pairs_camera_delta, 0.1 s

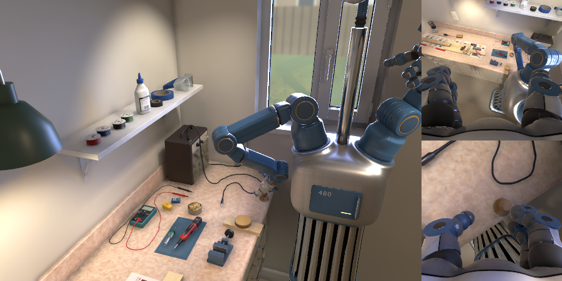R 265 249 1620, -22 52 82, 82 -37 45, 52, tips 0 -38 116, 15 36 117, -15 37 118. L 530 -198 902, -81 47 35, 9 -50 86, 115, tips 0 72 116, 15 -71 117, -15 -71 117. Camera 1001, -3 -91 -42

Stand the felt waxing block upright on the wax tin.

R: position x=+14 y=-9 z=+18 rotation rx=+0.1 ry=+3.6 rz=+1.7 grip=-1 thumb thumb_x=+0 thumb_y=+1 thumb_z=+0 index index_x=-1 index_y=+0 index_z=+0 middle middle_x=+0 middle_y=+0 middle_z=+0 | L: position x=+0 y=+0 z=+0
